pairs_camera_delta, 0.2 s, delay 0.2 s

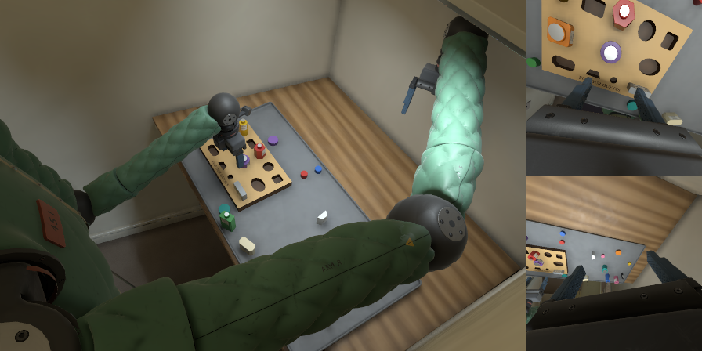R 417 -148 973, -10 75 65, 85 40 -33, 110. L -97 -63 1211, 4 55 83, 60 65 -46, 76. Camera 1085, -1 -57 -82

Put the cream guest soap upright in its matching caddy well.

L: position x=+20 y=+82 z=-71 rotation rx=+0.3 ry=-0.6 rz=-6.3
